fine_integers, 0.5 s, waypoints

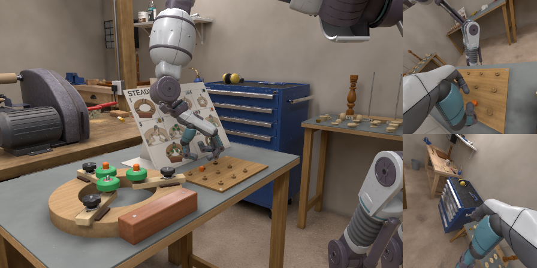R 599 54 573, 0 0 -100, 100 0 0, 119, tips 21 -14 152, 30 130 154, 6 130 155. L 81 612 44, 1 0 -100, 0 100 0, 14, tips 24 -34 133, 26 -82 135, 9 -54 93. Base. Camera -887 663 373, 97 -5 -24, -5 -100 0
59890,5355,57328,22189,22198,27,11900,2127,-1358,15191,2995,12958,15361,573,13028,15451,8051,61161,4431,-64,31362,72,1374,2433,-3415,13318,2582,-8222,13500,883,-5437,9286,0,0,0

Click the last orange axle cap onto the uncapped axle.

59891,5336,57299,22191,22203,24,11900,2124,-1353,15192,2996,12954,15362,572,13023,15453,8018,61125,1031,-73,31357,50,1400,2436,-3395,13320,2583,-8205,13489,885,-5440,9237,1,2,0
